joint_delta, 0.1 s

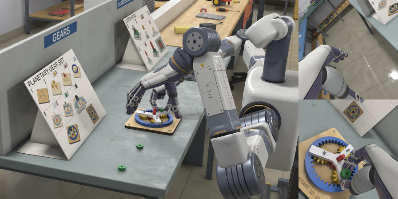R joints 124 70 -123 131 -110 56 -129, 469 -238 53, 0 0 -100, 96 29 0, 23, tips 15 27 124, 24 65 126, 6 65 125, -10 40 66, -22 39 60. L joints 153 87 -88 107 100 -116 23, 322 457 339, 0 0 -100, -100 0 0, 96, tips 15 12 123, 21 -106 124, 4 -106 125, -13 -107 122, -28 -104 102. Torso joints 574. Camera 42 1581 828, 24 -90 -37, -96 -27 5

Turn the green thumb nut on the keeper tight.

R464462542523430611715493t500502500i500495500m500495500r500500500l501500499 L500499500498500500499500 T499
